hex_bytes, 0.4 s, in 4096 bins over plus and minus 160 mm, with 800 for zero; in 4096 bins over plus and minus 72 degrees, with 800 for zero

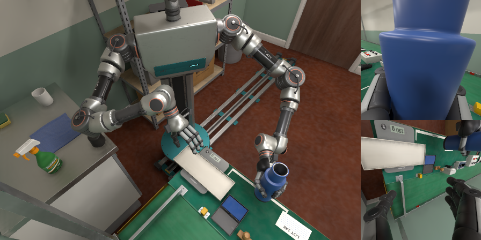R -28 728 436, 34 82 -47, 68 -56 -48, 107, tips 0 -63 146, 23 62 147, 0 62 147, -23 62 147. L 290 811 254, -15 -1 -99, -99 0 15, 20, tips 0 24 146, 23 -13 139, 0 -14 139, -23 -14 139. Base. Camera 893, -6 78 62, 100 8 0

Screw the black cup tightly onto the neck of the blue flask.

8008008008008008003708008738108007B38048007B38048007B3804A09A9D55672C7F57FEF55800800800800800800800800800800800800800800800
